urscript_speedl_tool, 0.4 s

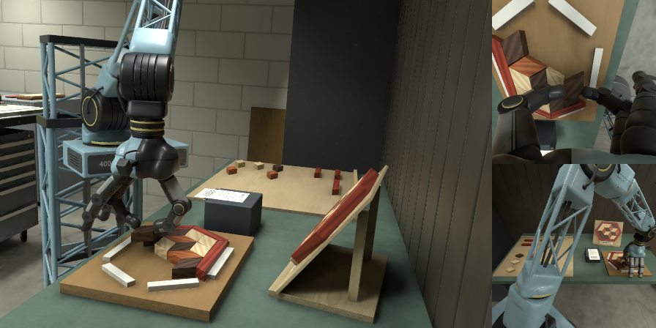R -169 297 748, 0 100 0, -97 0 23, 26, tips 0 -27 158, 30 108 169, 0 23 160, -30 108 169. Base. Camera 361, 1 21 98, 100 -6 0

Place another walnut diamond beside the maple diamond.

speedl(in_tool([0.000, 0.000, 0.011, 0.00, 0.00, 0.00]), a=5)
rq_move(236)
set_thumb([0.000, 0.000, 0.000])
set_index([0.000, 0.000, 0.000])
set_middle([0.000, 0.000, 0.000])
set_ring([0.000, 0.000, 0.000])
set_base([0.000, 0.000, 0.000])
